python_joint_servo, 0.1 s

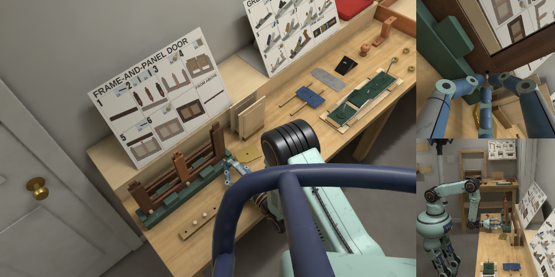R joints -4 65 123 -16 -98 57, 558 106 912, 94 33 -5, 31 -81 50, 8, tips 0 -11 146, 11 7 145, -11 7 145. Torso joints 322. Base. Camera 26 263 1890, 56 -11 -82, -32 -94 -10
arm.servo_j([-0.067, 1.128, 2.154, -0.273, -1.717, 0.990])
arm.gripper.move(0.008)
arm.move_thumb(0.000, -0.011, 0.146)
arm.move_index(0.011, 0.007, 0.145)
arm.move_middle(-0.011, 0.007, 0.145)
torso.move(0.322)
base.move(0.000, 0.000, 0.000)

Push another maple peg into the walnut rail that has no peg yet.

arm.servo_j([-0.070, 1.128, 2.148, -0.269, -1.711, 0.992])
arm.gripper.move(0.000)
arm.move_thumb(0.000, -0.006, 0.143)
arm.move_index(0.004, 0.003, 0.142)
arm.move_middle(-0.004, 0.003, 0.142)
